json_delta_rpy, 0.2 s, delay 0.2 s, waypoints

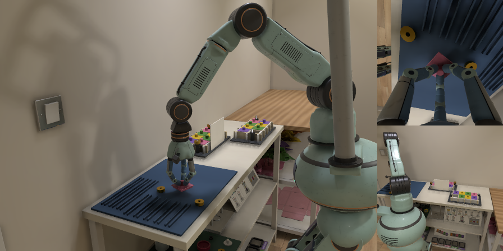R 393 315 59, 0 0 -100, 98 -18 0, 10, tips 0 -13 146, 12 7 146, -11 7 147. Base. Camera -110 1157 537, 47 -84 -28, -88 -48 -4

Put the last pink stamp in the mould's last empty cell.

{"arm": {"position": {"x": -10.6, "y": -85.4, "z": 20.0}, "rotation": {"roll": -0.1, "pitch": -0.2, "yaw": -0.3}, "grip": 0.00, "thumb": {"thumb_x": 0.0, "thumb_y": 10.3, "thumb_z": -5.4}, "index": {"index_x": -12.3, "index_y": -7.7, "index_z": -7.7}, "middle": {"middle_x": 14.8, "middle_y": -8.4, "middle_z": -8.5}}, "base": {"forward": 0.0, "left": 0.8, "turn_left": 0.0}}
